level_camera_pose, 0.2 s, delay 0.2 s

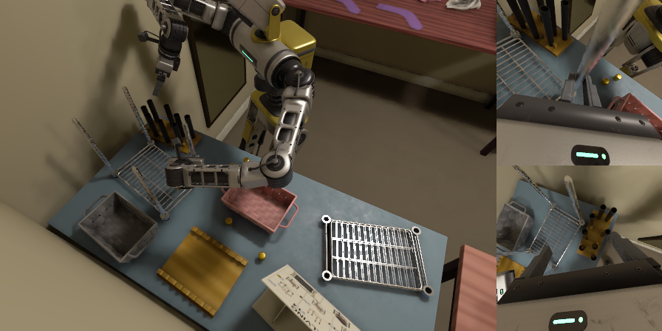R -333 631 801, -50 87 -4, -8 1 100, 110. L -215 804 589, 3 64 76, 100 0 -4, 16. Base. Camera 986, -2 82 57, 100 2 0
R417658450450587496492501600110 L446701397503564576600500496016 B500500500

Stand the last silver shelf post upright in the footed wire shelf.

L447704397503564576600500496009
